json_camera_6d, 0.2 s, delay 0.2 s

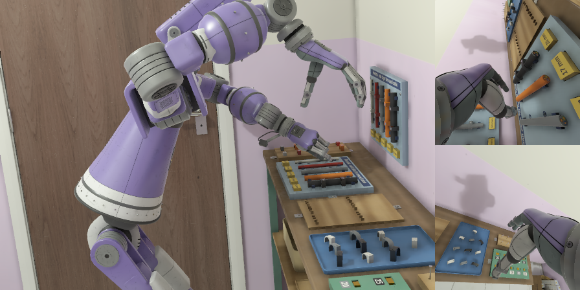R 245 -93 1370, 8 96 25, 96 -1 -27, 96, tips 15 -12 123, 21 106 124, 4 106 125, -13 107 122. L 336 40 2008, 75 58 31, -34 -7 94, 25, tips 16 -19 125, 15 -75 126, 6 -43 74, -10 -41 66. Base. Camera 626, -8 -97 -25
{"right": {"position": [0.245, -0.093, 1.370], "rotation": [0.259, -0.263, 0.929, 0.962, -0.014, -0.272], "gripper": 0.096, "thumb": [0.015, -0.012, 0.123], "index": [0.021, 0.106, 0.124], "middle": [0.004, 0.106, 0.125], "ring": [-0.013, 0.107, 0.122]}, "left": {"position": [0.336, 0.040, 2.008], "rotation": [-0.565, 0.813, -0.141, -0.336, -0.070, 0.939], "gripper": 0.025, "thumb": [0.016, -0.019, 0.125], "index": [0.015, -0.075, 0.126], "middle": [0.006, -0.043, 0.074], "ring": [-0.010, -0.041, 0.066]}, "base": [0.000, 0.000, 0.000]}

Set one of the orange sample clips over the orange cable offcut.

{"right": {"position": [0.245, -0.093, 1.370], "rotation": [0.259, -0.263, 0.929, 0.962, -0.014, -0.272], "gripper": 0.096, "thumb": [0.015, -0.012, 0.123], "index": [0.021, 0.106, 0.124], "middle": [0.004, 0.106, 0.125], "ring": [-0.013, 0.107, 0.122]}, "left": {"position": [0.359, 0.024, 2.068], "rotation": [-0.547, 0.738, -0.394, -0.553, 0.035, 0.833], "gripper": 0.025, "thumb": [0.016, -0.019, 0.125], "index": [0.015, -0.075, 0.126], "middle": [0.006, -0.043, 0.074], "ring": [-0.010, -0.041, 0.066]}, "base": [0.000, 0.000, 0.000]}
